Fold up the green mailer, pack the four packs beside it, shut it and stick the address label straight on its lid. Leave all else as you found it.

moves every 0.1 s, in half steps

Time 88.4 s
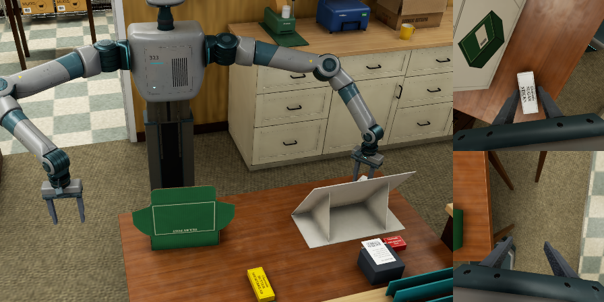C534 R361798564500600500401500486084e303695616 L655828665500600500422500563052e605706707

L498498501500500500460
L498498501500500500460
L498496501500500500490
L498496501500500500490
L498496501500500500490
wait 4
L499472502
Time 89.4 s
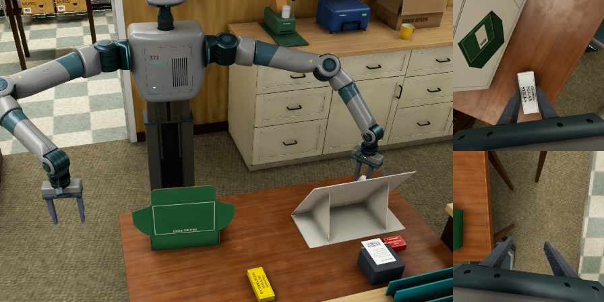C534 R361798564500600500401500486084e303695616 L655828665500600500422500563039e605706707

L499440502
L498396501
L486370498
L447380490500496500500
L402412478500490500500
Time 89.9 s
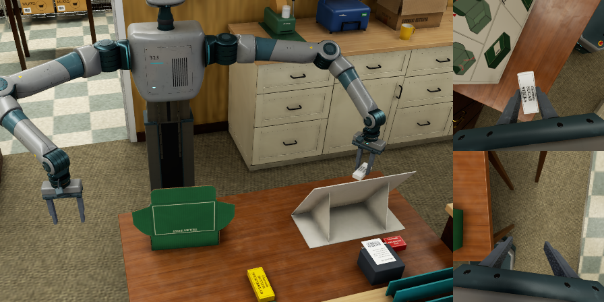C534 R361798564500600500401500486084e303695616 L651808664501600500422501562039e606697720

L364452467502486501500
L343476462500484500500
L335492460501484502500
L332498461499482502500
L330498461499482504500
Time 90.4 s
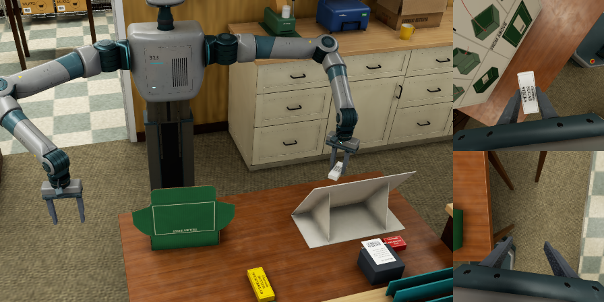C534 R361798564500600500401500486084e303695616 L620804655501600500415501552039e605694728

L330498463499482502500
L330498463499482502500
L330500461499482502500e507506436
L330500461499482502500e505506419
L332498461501484502500e503504404
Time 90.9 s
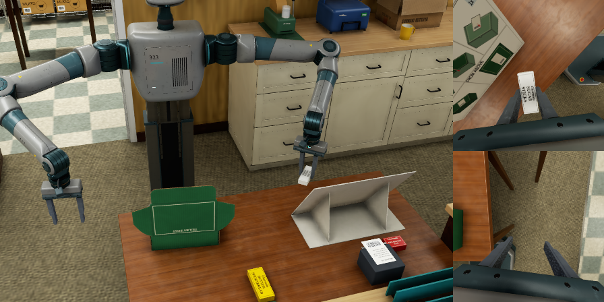C534 R361798564500600500401500486084e303695616 L585804647501600500409501541039e606695720

L334498462501484502500e499508390
L334498462499482502500e493512380
L335498458499482502500e484518365
L336498454499482502500e474518350
L338498446499482502500
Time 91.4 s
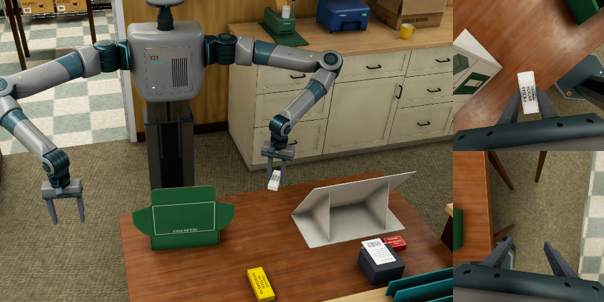C534 R361798564500600500401500486084e303695616 L552804637501600500404501529039e604698695

L340500440499482502500
L343500435499482502500
L345500429499482502500e424532337
L348498426499482502500e411526339
L349498422499482502500
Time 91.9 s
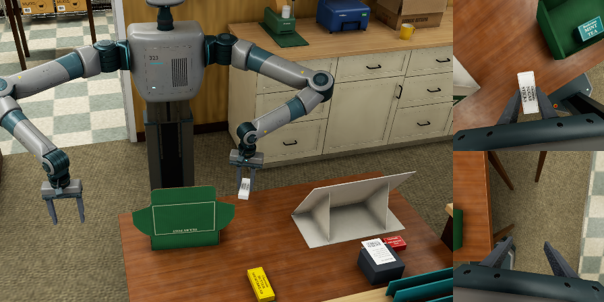C534 R361798564500600500401500486084e303695616 L520804622500600501401500516039e591704661

L351498423500482500500
L352500421498482499500
L352498421498484499500e376526377
L352498419498484501500e371520389
L352498419498484501500
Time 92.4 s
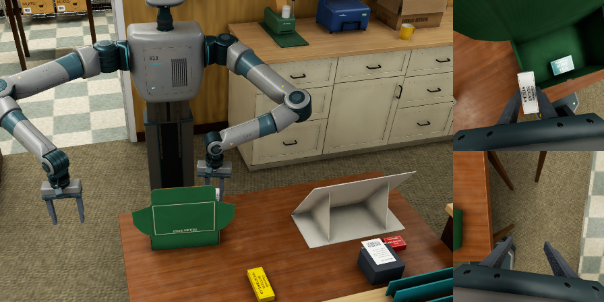C534 R361798564500600500401500486084e303696617 L492805607501600501400501505039e567710633

L352498421498482501500
L352500421498482501500
L353498421498482501500e357520432
L359498425498482501500e358518443
L366498427498484501500e362510452
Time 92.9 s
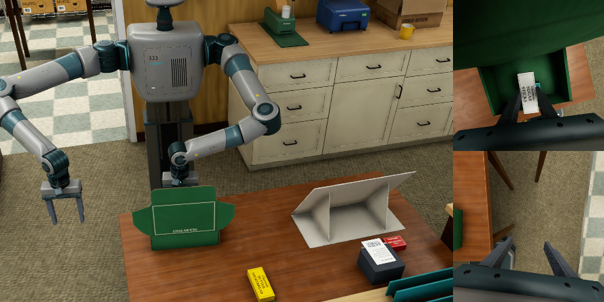C534 R361798564500600500401500486084e303695617 L458805588501600501400501491039e538714616

L389498441498486501500
L417498455498490501500
L453498475
hold
hold
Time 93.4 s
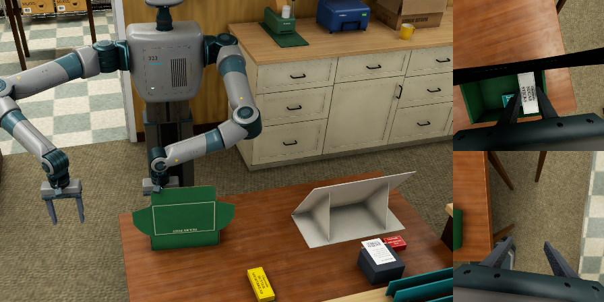C534 R361798564500600500401500486084e303695617 L444805580500600500401500485039e521715611

hold
hold
hold
hold
hold
L505498503
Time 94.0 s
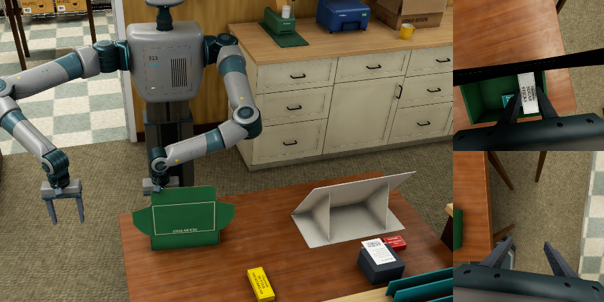C534 R361798564500600500401500486084e303695617 L444805580500600500401500486039e521715611

hold
L506498502
hold
hold
hold
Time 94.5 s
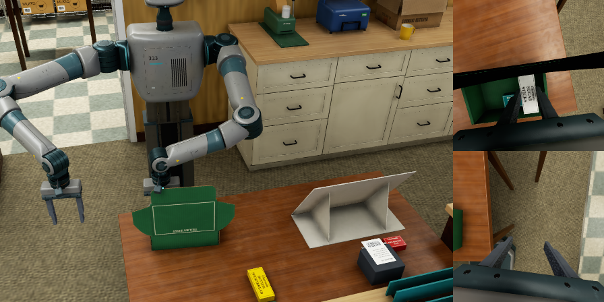C534 R361798564500600500401500486084e303695617 L445805580500600500401500486039e521715611

L501520502
L501546502
L503574505
L501584502
L501584502e477548510
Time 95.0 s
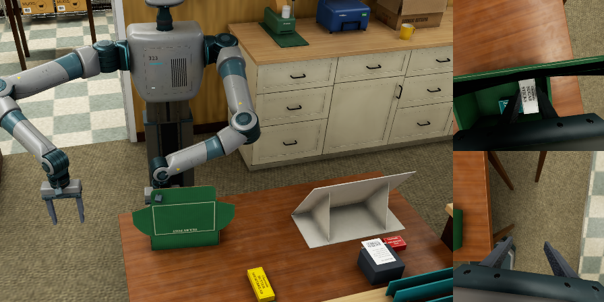C534 R361798564500600500401500486084e303695617 L445817580500600501401501485039e519722613

L501574502
L501558502
L501542504
L501524502
hold
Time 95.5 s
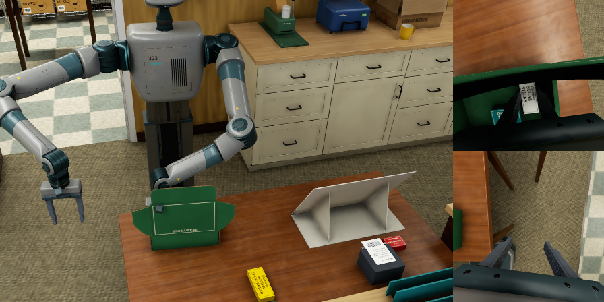C534 R361798564500600500401500486084e303695617 L445828580500600500401500486039e517729615

hold
L501500502500500500510
L501500502500500500508
hold
hold
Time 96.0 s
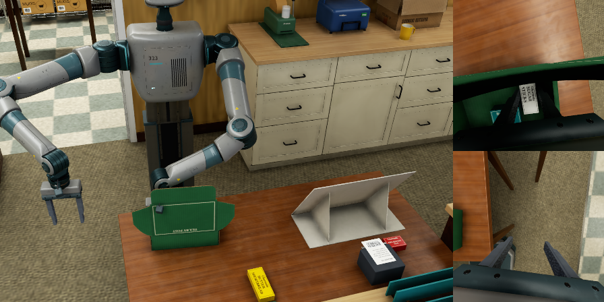C534 R361798564500600500401500486084e303695617 L445828580500600500401500486047e516729615

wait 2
L501474502
L505446503
L520412510
L544398522e564438494
L581410538e594438505
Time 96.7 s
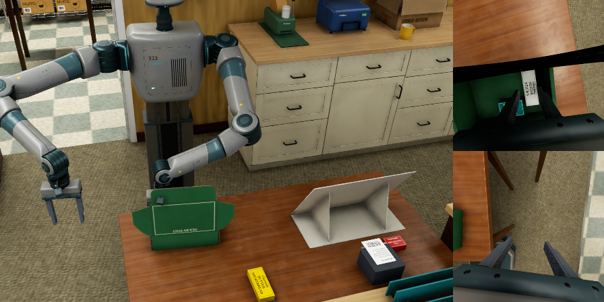C534 R361798564500600500401500486084e303695617 L447817581500600500401500486047e522722614

L615434556
L639458567
L647468571
L649470571e641466563
L648470573
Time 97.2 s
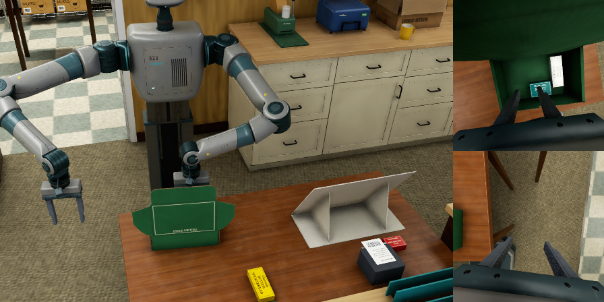C534 R361798564500600500401500485084e303695617 L473806593500600499401500486047e550714622

L648470573
L646470572
L642472571e617466596
L635474567e605464596
L612478555
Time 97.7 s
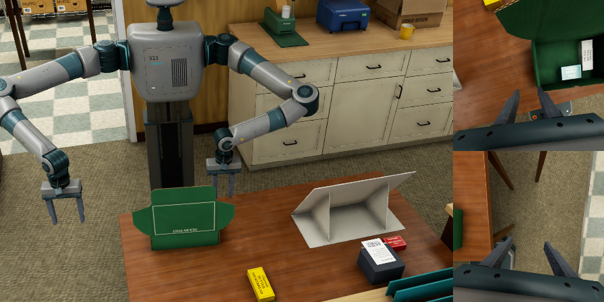C534 R361798564500600500401500486084e303695617 L500801607500600499401500486047e577706641

L582482541
L549490526
hold
hold
L501498502
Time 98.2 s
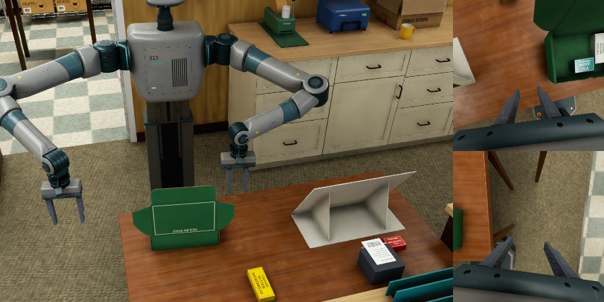C534 R361798564500600500401500486084e303696617 L514798613500600500401500486047e585704651

hold
hold
R501494502 L501494502
R501482502e505482495 L501484502e497486497
R501464502e505464495 L499466502e497468497
R501446502e505446495 L499448502e497448497
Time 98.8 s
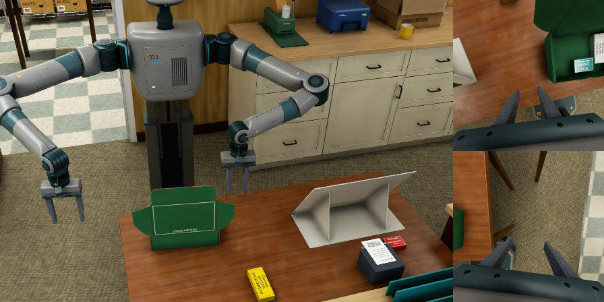C534 R361796564500600500401500486084e303693617 L514796613500600500401500486047e585701651

R501434502e503438497 L499434502e499438498
R499424502e502436499 L501424502e501432498
R499430502e502440499 L501430502e501438498
R501444502e503450497 L501444502e499450498
R501454502e503458495 L501456504e498460499
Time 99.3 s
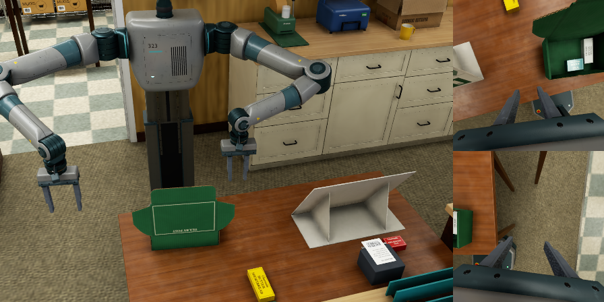C534 R361782564500600500401500486084e303681617 L514782613500600500401500486047e585689651

R501454502e505456495 L501456502e497456497
R501454502e505454495 L499456502e497454497
R501464502e506458493 L499464502e497460497
hold
hold
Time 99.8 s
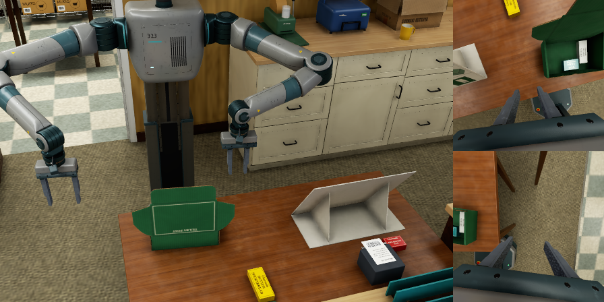C534 R361775564500600500401500485084e303672616 L514775613500600500401500486047e585680651

hold
R499496502
hold
hold
hold
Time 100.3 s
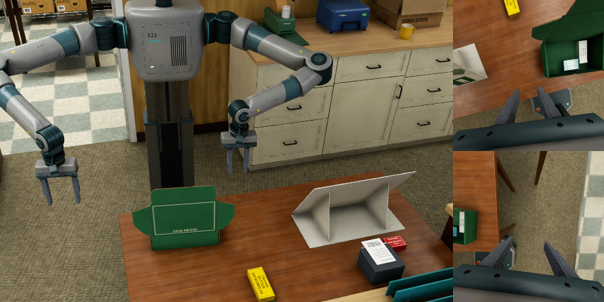C534 R361775564500600500401500486084e303672616 L514775613500600500401500486047e585680651

B502505497
B506514490
B511527480
B516538472
B520548466
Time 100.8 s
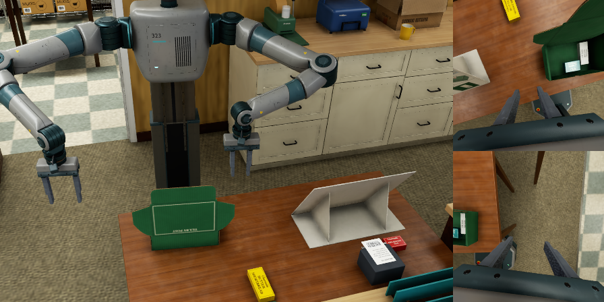C534 R362775566500600500400500491084e308672621 L517774607501600500400501491047e592680642

B524555461
B526560457
B527561455
L498498502 B527560455
B526556458
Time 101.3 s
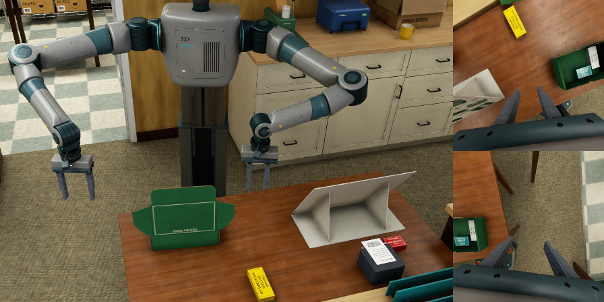C534 R373775571500600500400500506084e327672634 L533775588500600500400500506047e610680611

B522550462
B518542469
B514533476
B509521485
hold
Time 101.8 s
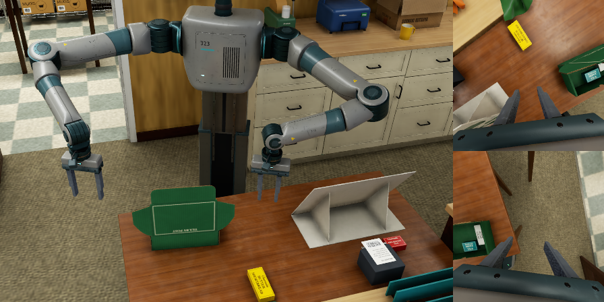C534 R380774573499600500401500515084e340672641 L540775574500600500401500516047e619680589

hold
hold
hold
hold
hold
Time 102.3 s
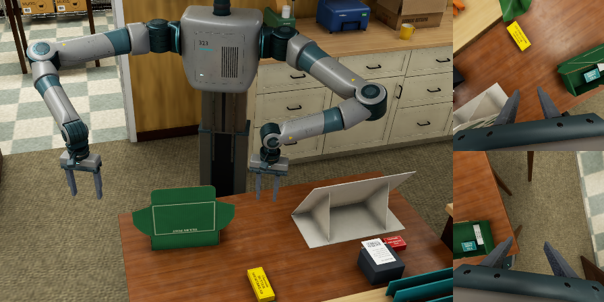C534 R379775574500600500401500516084e340672641 L539775574500600500401500516047e619680588

hold
hold
hold
L502498500
L521502487500506500500
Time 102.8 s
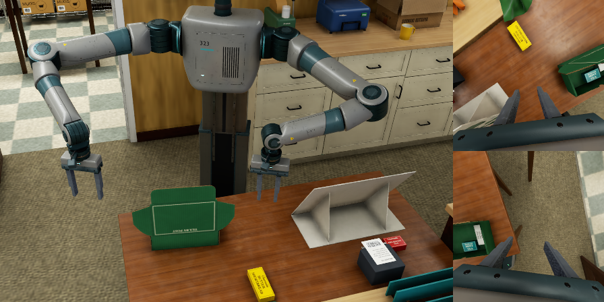C534 R379775573500600500401500516084e340672640 L540775574500600500401500516047e619680588

L547508470500514500500
L582516447500524500500
L607522427500532500500
L627526415500536500500e554486544
L636526412500540500505e548490542
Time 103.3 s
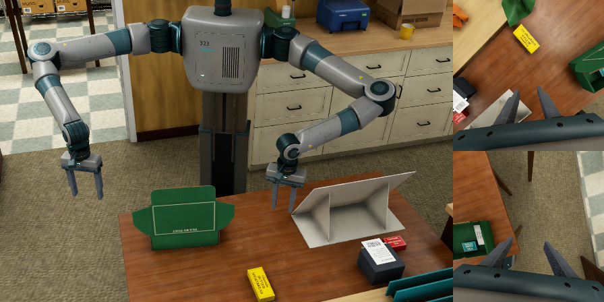C534 R379775573500600500401500516084e340672640 L553778565500600501404500530047e627679595

L645526418498542500500e546490542
L649528428498542500503e544498544
L656528445498544500500e542500544
L661528465498544500503e544502550
L666528489498544498500e548500558
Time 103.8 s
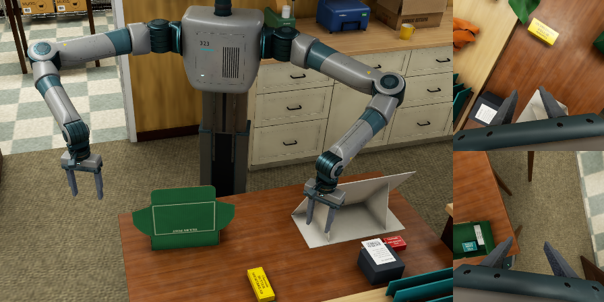C534 R379775573500600500401500516084e340672641 L586784548499600501419499559058e637677605

L667528509498542498503
L665526527498540498500
L664524537498538500504
L662524545500538500500
L660524549500538500500e539498568
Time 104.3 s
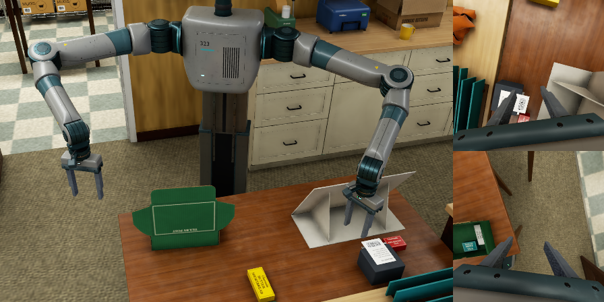C534 R379775573500600500401500516084e340672641 L621790553499600500439499580065e648678621

L660524549500538498500e530496557
L660524549498538498505
L658526549498538498500
L654534552500538500500
L630558555500534500500
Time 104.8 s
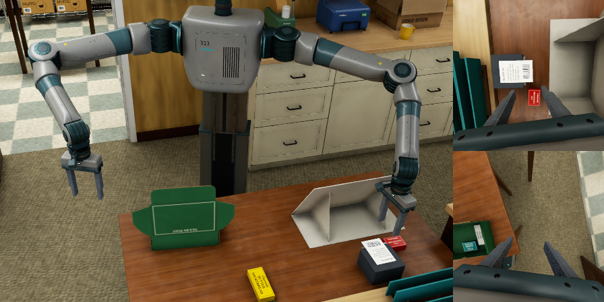C534 R379775573500600500401500516084e340672640 L650796562500600500461500592070e654678632

L600580554500528498505
L560588546498520498500
L529576533498512498500
L509548520
hold
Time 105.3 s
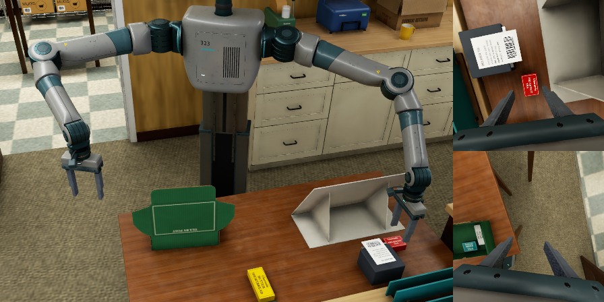C534 R380775573500600500401500516084e340672640 L667812572499600500477500597075e653686632

hold
hold
hold
hold
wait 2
L496496502
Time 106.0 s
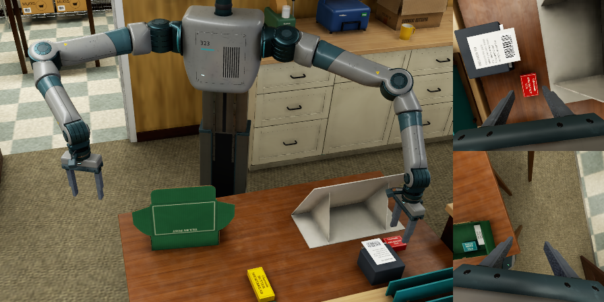C534 R380775573500600500401500516084e340672640 L667813572500600500477500597075e653686632

L494496502
hold
hold
hold
L496518504
L496540506500498500500e483524473
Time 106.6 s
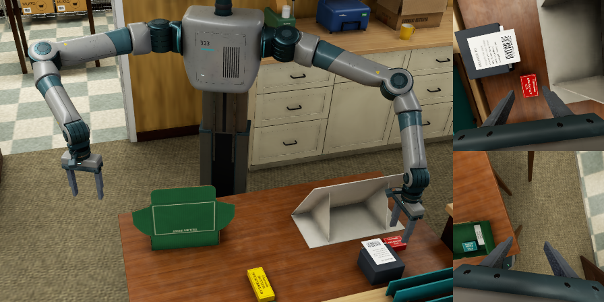C534 R380775573500600500401500516084e340672640 L667813572500600500477500597075e653686632

L494562508
L496566506500498498500
L496562504500498498500
L498552504
L500532502
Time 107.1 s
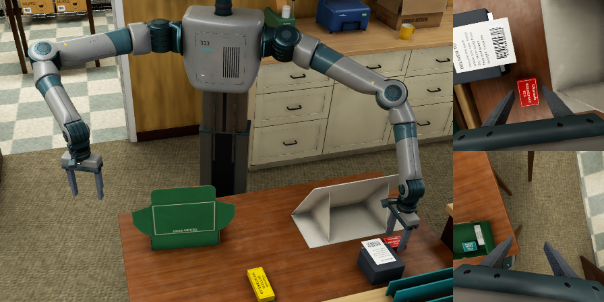C534 R380775573500600500401500516084e340672640 L666826573500600500475500597075e648695627

L500516502
hold
L498498502500500500494
hold
hold
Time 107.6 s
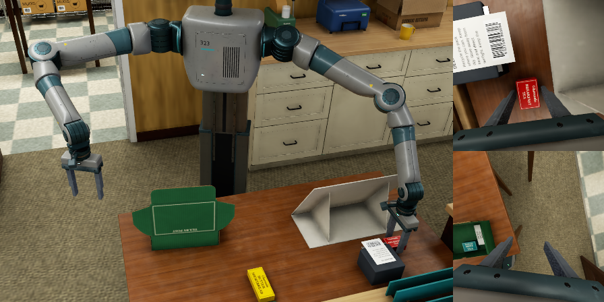C534 R379775573500600500401500516084e340672640 L666828573500600500475500597069e647697626

hold
L500498502500500500495
hold
L500498502500500500460
L498498502500500500460
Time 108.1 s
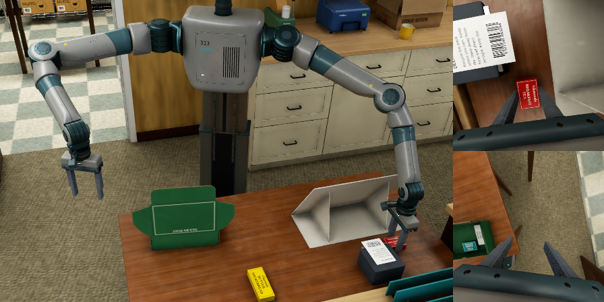C534 R379775573500600500401500516084e340672640 L666828573500600500475500597050e647697626

L498498502500500500490
L498498502500500500490
L498498502500500500490
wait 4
L502472500
L504442496
L506398490
L503368484
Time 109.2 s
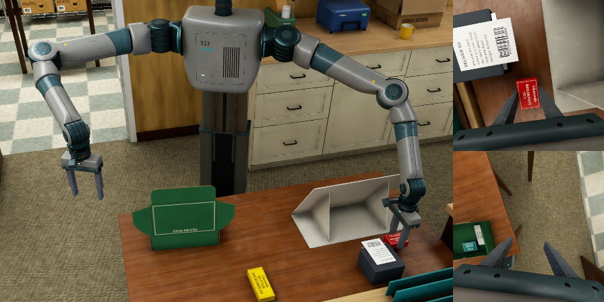C534 R380775573500600500401500516084e340672640 L667821572500600500475500597050e650691628

L497348480e536416541
L485344475500498500500
L447368468500492500500
L404402460500486500500
L368442456500482502500
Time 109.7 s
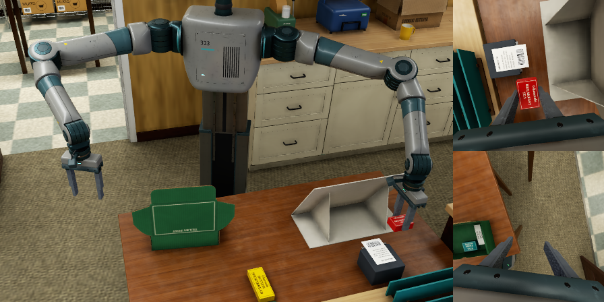C534 R380774573500600500401500516084e340672640 L660793566500600500472500596050e656677636

L348468454500480502500
L340484455500478502500e473500441
L336490455500478500500e465504427
L338490457498476500500e458500418
L338492457498476502500e452504414
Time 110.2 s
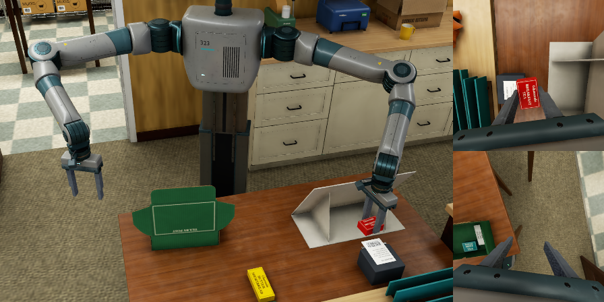C534 R380775573500600500401500516084e340672640 L628789556500600500457501590050e651677625

L338492461498476502500e448506414
R500498502 L336492465500476502500
L335492479500474502500
L334494493498472502500
L336498515498468502500
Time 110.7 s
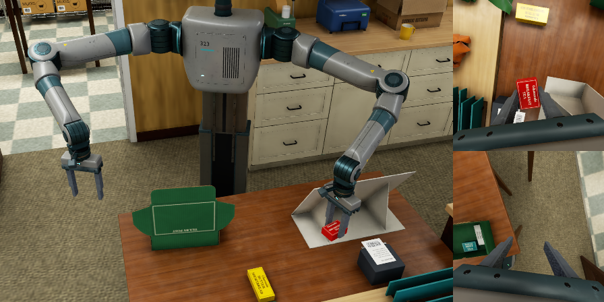C534 R379775573500600500401500516084e340672640 L598788549500600499443501582050e640679609

L339500535498466502500e441516436
L346504559498464502500
L353506578500462502500
L364508596500460502500
L372508607500460502500
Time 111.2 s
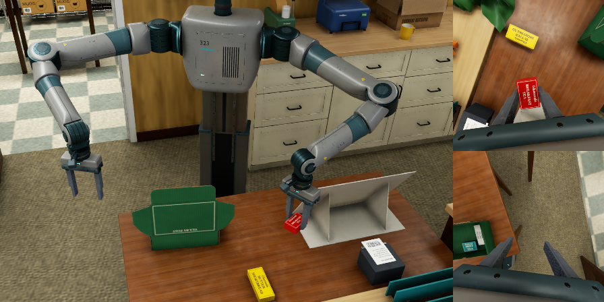C534 R379775573500600500401500516084e340672640 L565789558500600498424502565050e630683598

L381510615498460502500e446542462
L381512617498462502500
L379512613498462502500
L374514607500460502500
L366516592500460502500e386576451
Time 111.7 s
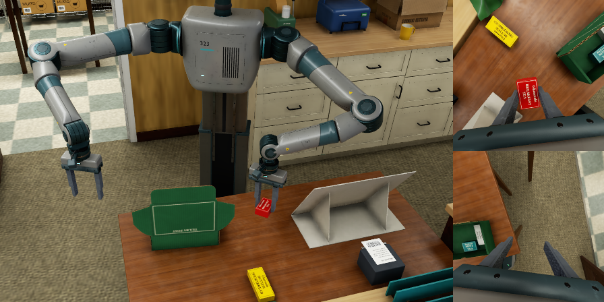C534 R379775573500600500401500516084e340672640 L537792583500600496408502539050e616694590

L355520574500460502500e368578452
L346520549498462502500e350576454
L341524525498464502500e344572463
L340526501498468502500e343562471
L341526481498470502500e345550479
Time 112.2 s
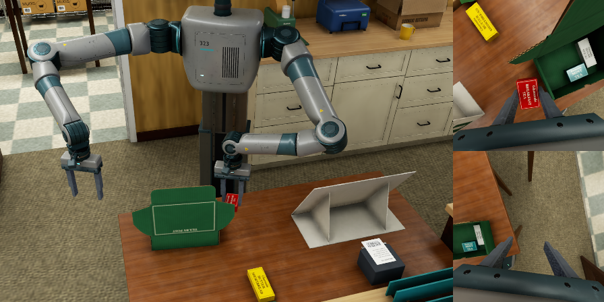C534 R379775573500600500401500516084e340672640 L505797592501600496401502513050e586710580

L342526467498472504500e347540488
L344526463498472504500e352534496
L350526458498474504500
L358524460498476502500
L385518467498480502500
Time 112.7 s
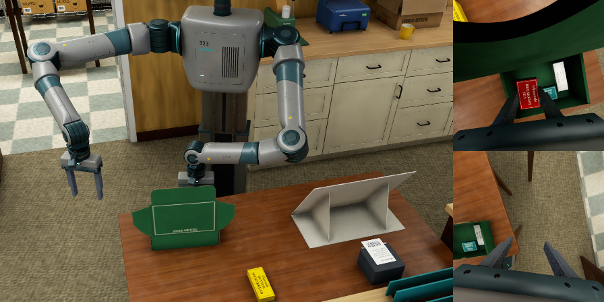C534 R379775573500600500401500516084e340672640 L473803584501600496400501493050e555717579

L413514476498486502500
L451506484496492502500
L480502493
hold
hold
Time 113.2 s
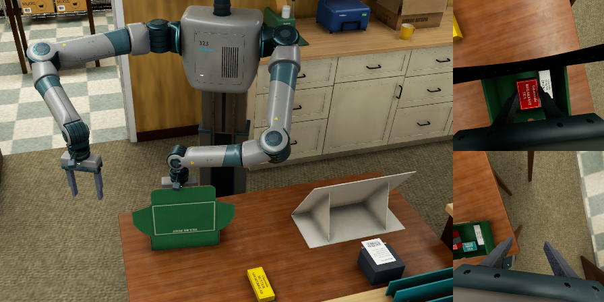C534 R379775573500600500401500516084e340672640 L461805580501600495401500487050e544719581

hold
hold
hold
hold
L506500502
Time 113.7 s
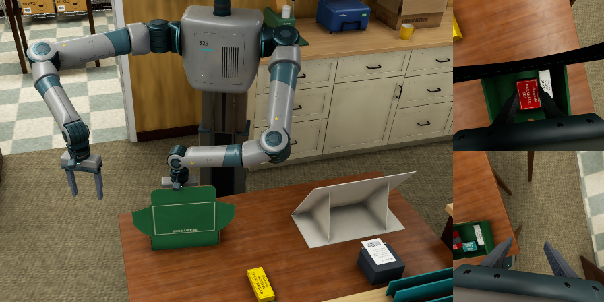C534 R379775573500600500401500516084e340672640 L461805580501600495401500487050e544719581

hold
hold
hold
hold
L502520498500498500500
L502544496e488518510
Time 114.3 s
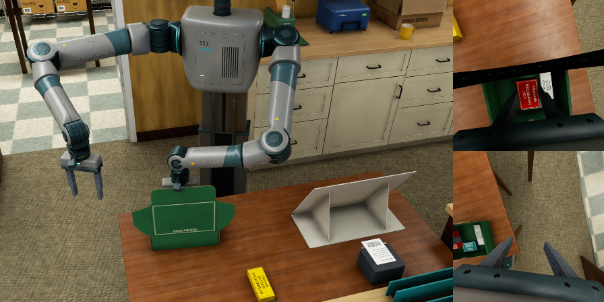C534 R379775573500600500401500516084e340672640 L462807580501600495401500486050e544720581

L502570496e485530519
L502582498e483536525
L502582500e483540529
L502574502e485536527
L502556502e487528521
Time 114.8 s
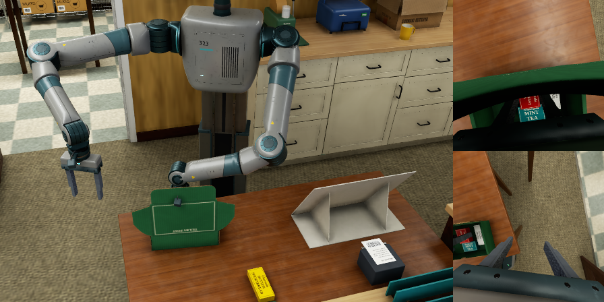C534 R379775573500600500401500516084e340672640 L462823580501600495401501486050e542727586

L502540502e489520516
L502524502e492512510
hold
hold
L502500502500498500510
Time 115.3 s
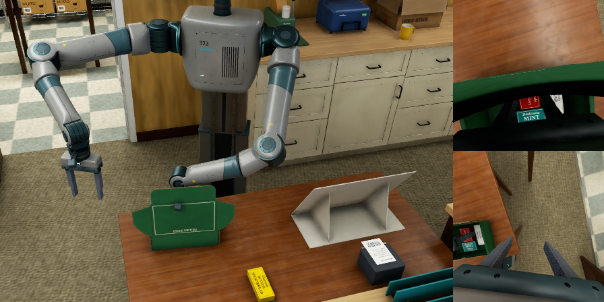C534 R379775573500600500401500516084e340672640 L462827580501600495401500486051e541729588

L502500502500498500508
hold
hold
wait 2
L502474502
L502446502
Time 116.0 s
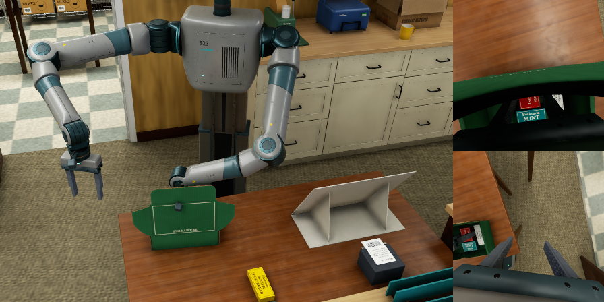C534 R379775573500600500401500516084e340672640 L462827580501600495401500485058e541729588

L502406504
L506382508e518444461
L533380517
L569396525502502498500
L610434535
